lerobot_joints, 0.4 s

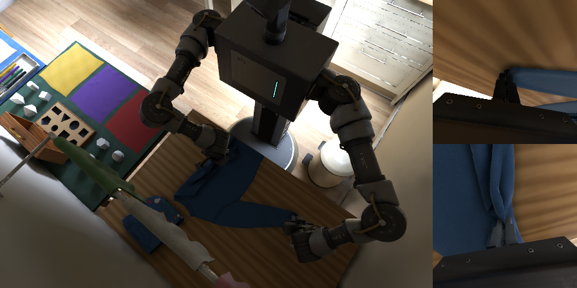R joints 92 -7 -118 107 -71 -2 23, 381 -38 828, 0 -17 -99, 0 -99 17, 5. L joints 86 51 -121 92 -67 24 -23, 383 389 797, -43 -24 -87, 47 -88 1, 3. Torso joints 734. Base. Camera 618 267 1949, -25 -28 -93, -60 79 -8
{"right_j1.pos": 92.3, "right_j2.pos": -7.1, "right_j3.pos": -117.9, "right_j4.pos": 106.7, "right_j5.pos": -71.1, "right_j6.pos": -1.7, "right_j7.pos": 22.7, "right_grip.pos": 4, "left_j1.pos": 86.3, "left_j2.pos": 51.5, "left_j3.pos": -121.4, "left_j4.pos": 92.3, "left_j5.pos": -66.6, "left_j6.pos": 23.6, "left_j7.pos": -23.4, "left_grip.pos": 3, "t1.pos": 734.2, "forward.pos": 0.0, "left.pos": 0.0, "turn_left.pos": 0.0}

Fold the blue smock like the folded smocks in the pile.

{"right_j1.pos": 91.8, "right_j2.pos": 5.5, "right_j3.pos": -117.6, "right_j4.pos": 116.9, "right_j5.pos": -65.7, "right_j6.pos": -9.9, "right_j7.pos": 19.2, "right_grip.pos": 4, "left_j1.pos": 86.1, "left_j2.pos": 51.4, "left_j3.pos": -121.4, "left_j4.pos": 92.2, "left_j5.pos": -66.4, "left_j6.pos": 23.4, "left_j7.pos": -23.3, "left_grip.pos": 5, "t1.pos": 734.0, "forward.pos": 0.0, "left.pos": 0.0, "turn_left.pos": 0.0}
